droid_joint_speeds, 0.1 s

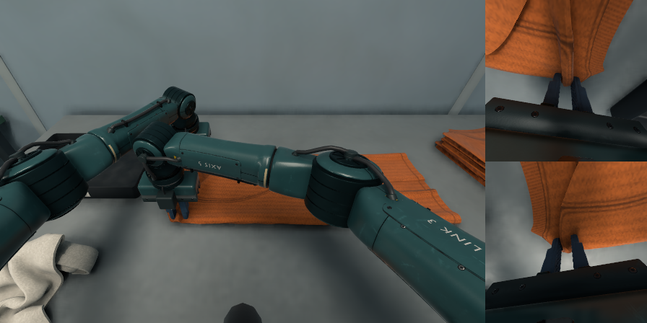R joints 76 -15 -85 58 -109 88 -108, 461 147 816, 7 0 -100, 0 -100 0, 18. L joints 74 12 -71 44 60 -74 31, 678 142 818, 30 -1 -96, -1 100 -2, 19. Torso joints 327. Base. Head 0 40. Camera 113 0 1264, 77 0 -64, 0 -100 0

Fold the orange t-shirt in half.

[0.00, -0.04, -0.03, -0.04, -0.01, 0.01, 0.00, 0.85, 0.01, -0.03, 0.01, -0.05, 0.02, -0.01, -0.03, 0.84, 0.000, 0.000, 0.000, 0.00, 0.00, 0.00]
